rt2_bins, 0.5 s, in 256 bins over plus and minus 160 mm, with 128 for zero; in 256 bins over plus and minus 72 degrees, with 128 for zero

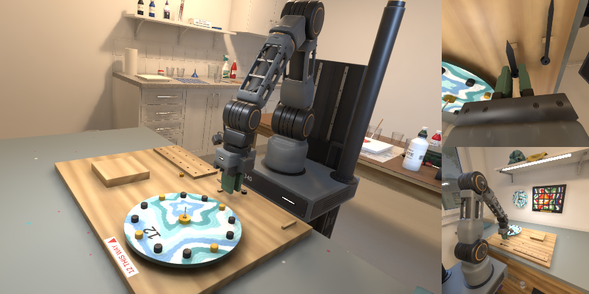R 381 67 58, 0 0 -100, -100 0 0, 15. Base. Camera 858 517 393, -64 -69 -33, -75 65 12

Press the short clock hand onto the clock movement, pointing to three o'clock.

0 184 145 178 128 128 127 255 128 128 128
